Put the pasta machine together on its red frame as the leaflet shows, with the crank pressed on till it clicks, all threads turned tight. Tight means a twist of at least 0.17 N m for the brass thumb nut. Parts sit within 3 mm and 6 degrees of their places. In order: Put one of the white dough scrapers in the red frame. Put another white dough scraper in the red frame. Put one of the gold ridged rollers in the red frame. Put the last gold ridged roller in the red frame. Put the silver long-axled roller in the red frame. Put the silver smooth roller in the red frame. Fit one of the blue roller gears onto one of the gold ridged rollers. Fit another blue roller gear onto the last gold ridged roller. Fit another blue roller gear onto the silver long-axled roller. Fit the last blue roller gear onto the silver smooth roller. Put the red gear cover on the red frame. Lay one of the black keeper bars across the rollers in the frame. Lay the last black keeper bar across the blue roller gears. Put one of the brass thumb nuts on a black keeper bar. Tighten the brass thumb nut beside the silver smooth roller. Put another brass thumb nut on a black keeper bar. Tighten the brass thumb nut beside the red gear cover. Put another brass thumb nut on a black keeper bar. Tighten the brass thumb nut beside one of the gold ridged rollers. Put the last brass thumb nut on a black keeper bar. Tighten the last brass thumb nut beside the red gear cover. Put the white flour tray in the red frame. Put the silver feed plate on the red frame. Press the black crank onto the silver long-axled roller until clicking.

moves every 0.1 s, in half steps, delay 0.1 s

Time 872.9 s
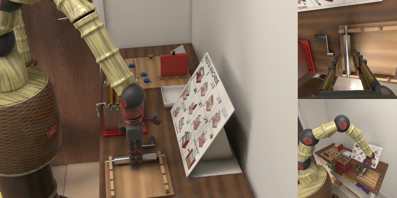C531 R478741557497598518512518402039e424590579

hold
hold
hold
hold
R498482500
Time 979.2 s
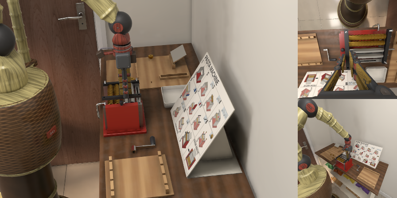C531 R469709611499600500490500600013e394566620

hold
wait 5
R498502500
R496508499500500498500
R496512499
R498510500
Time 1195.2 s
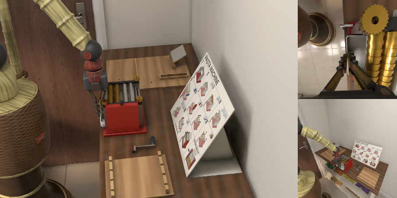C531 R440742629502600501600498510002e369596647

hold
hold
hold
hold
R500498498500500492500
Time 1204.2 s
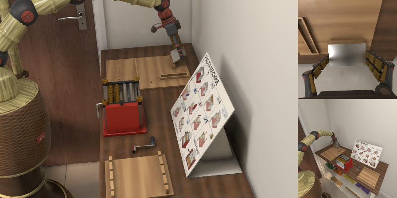C531 R528737748531595503489501599119e416637701

R498492500
R498470500
R499444496
R494422482
R486424464502500500500
R476438433
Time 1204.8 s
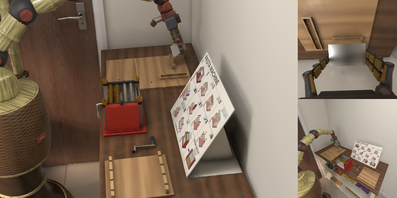C531 R527727747531595503489501599119e414632700

R468454407502502500500
R461468393
R461466393
R460466395500500500500
R462468395
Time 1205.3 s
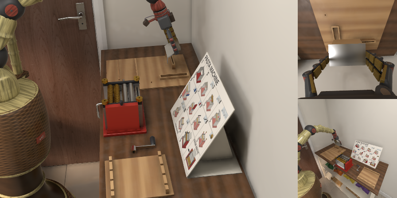C531 R519716722532595505490499599119e404615686

R461470393502500500500
R463468393
R463468393
R461466393
R461468393500502500500
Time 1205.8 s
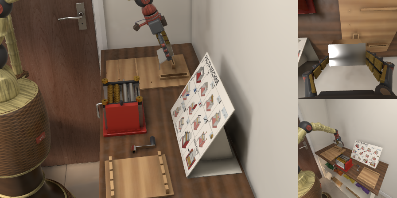C531 R510709695532595506489497599119e393603672

R461468393502502500500
R462468395
R463466393500500500500
R463468393500500500500
R461468393
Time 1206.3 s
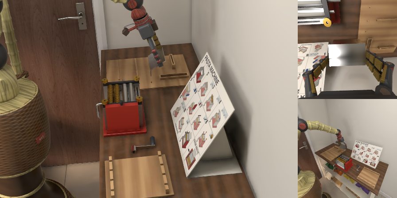C531 R501702667533594508490495599119e382595660

R461470393
R463472393500500500500
R463482393502502500500
R465496400502502500500
R476526435
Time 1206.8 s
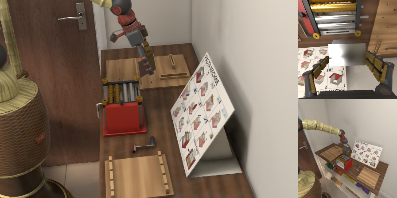C531 R492697640533594510490493599119e373591651

R488550473500500500500
R497546497
R500522502
R496504501
R494498499
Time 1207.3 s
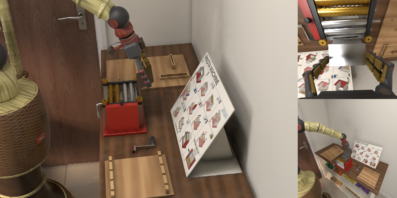C531 R490706634533594510490493599119e374593648

hold
hold
hold
hold
hold
hold
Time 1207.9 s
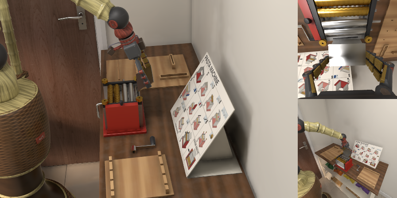C531 R490706634533594510490493599119e374593648

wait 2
R498502498
R498508498500498498500
R498512498
R498508500
R496502499
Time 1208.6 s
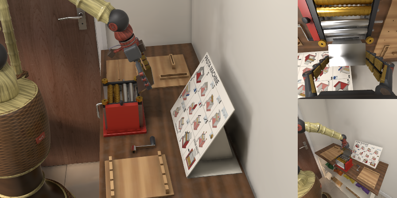C531 R490708634534594510489493599119e375594648

R492502500
hold
R492502498
hold
R499498496
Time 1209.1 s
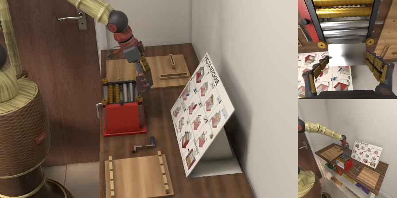C531 R490709634534594510489493599119e375594648

R499498494
R497500493498500500500
R498500498496500499500
R498500502492500498500
R497500503490500498500
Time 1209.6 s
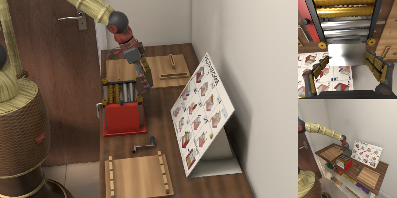C531 R490710633534594509490495599119e375594648

R497500503490500498500
R498500502
hold
R498496500
hold
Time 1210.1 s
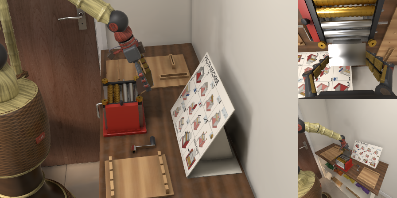C531 R490711634534594504490500599119e375594649

hold
R498500500500500498500
R498506500
R498512500501500496500
R498512500
R498508500
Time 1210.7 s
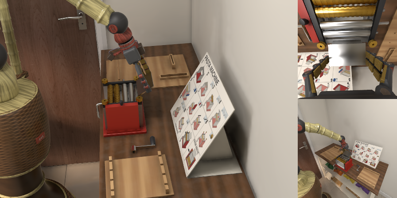C531 R490713634535594504489500599119e375594649

R498504500
R496502499
hold
hold
R498498500500500500513
